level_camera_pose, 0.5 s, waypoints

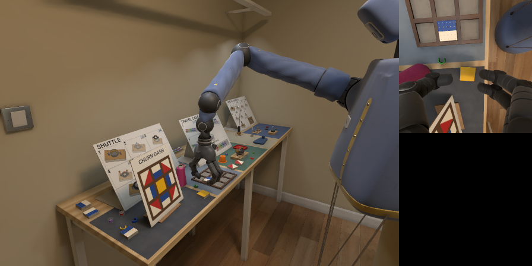R 21 509 951, 0 100 1, 75 1 -66, 49, tips 0 -37 160, 15 35 161, -15 35 161. Base. Camera 579, 0 29 96, 100 0 0
R505627488500600501575501434049t500500500i500500500m500500500 B500500500

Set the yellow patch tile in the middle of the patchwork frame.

R504636484499600500574500433050
